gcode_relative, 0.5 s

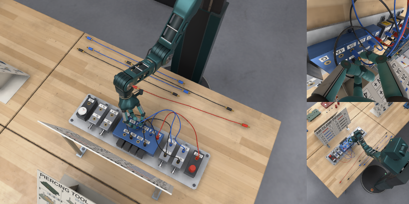R 600 -10 90, 40 55 -73, 43 59 68, 24, tips 0 29 107, 14 8 153, -14 8 153. Base. Camera 975 245 1233, -40 -19 -90, -46 89 2

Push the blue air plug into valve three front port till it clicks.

G91 G1 X0.0 Y0.0 Z0.0 A0.0 B0.0 C0.0 S2.2
M100 (thumb) 0.0 0.0 -2.4
M100 (index) -11.9 -6.8 -7.5
M100 (middle) 11.7 -6.9 -7.6
